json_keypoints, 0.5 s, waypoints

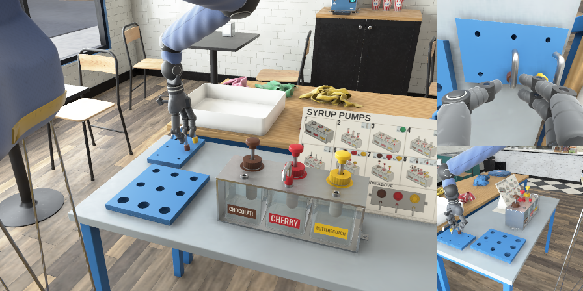R 843 -168 85, 4 -11 -99, 99 -12 5, 29, tips 0 -26 176, 15 25 178, -15 26 178. Base. Camera -485 -648 727, 87 23 -44, 24 -97 -2
{"arm": {"points": [837.8, -154.6, 204.2, 818.5, -165.3, 83.8, 866.9, -171.2, 86.4], "thumb": [0.0, -25.9, 176.5], "index": [15.2, 25.1, 177.9], "middle": [-15.2, 25.6, 177.9]}, "base": [0.0, 0.0, 0.000]}

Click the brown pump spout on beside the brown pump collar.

{"arm": {"points": [836.8, -156.5, 161.6, 827.1, -168.4, 41.6, 858.3, -172.1, 43.5], "thumb": [0.0, -16.2, 176.4], "index": [15.2, 16.1, 177.9], "middle": [-15.2, 17.5, 177.9]}, "base": [0.0, -0.1, 0.000]}
